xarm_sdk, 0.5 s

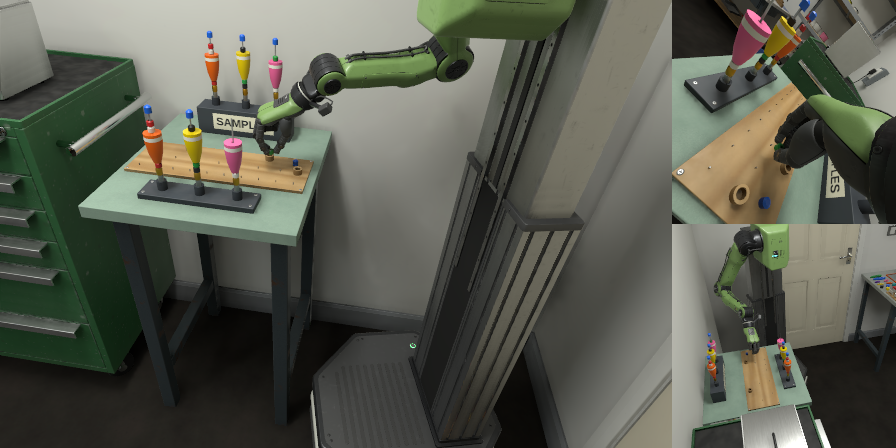R 355 -290 62, 8 -17 -98, 99 -5 9, 7, tips 15 35 125, 24 58 125, 7 57 126, -10 41 61. Base. Camera 360 676 548, -14 -80 -59, -99 13 7
arm.set_servo_cartesian([354.6, -290.3, 62.0, 174.6, 9.3, 86.5])
arm.set_gripper_position(63)
arm.move_thumb(15.5, 35.5, 124.6)
arm.move_index(24.1, 58.2, 124.8)
arm.move_middle(6.6, 57.0, 126.1)
arm.move_ring(-9.7, 41.4, 60.9)
base.move(0.0, 0.0, 0.0)

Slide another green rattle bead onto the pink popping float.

arm.set_servo_cartesian([400.8, -224.9, 150.0, 174.7, 9.8, 90.3])
arm.set_gripper_position(0)
arm.move_thumb(15.8, 39.3, 123.6)
arm.move_index(23.8, 56.7, 124.3)
arm.move_middle(6.4, 53.9, 124.9)
arm.move_ring(-9.7, 41.4, 61.1)
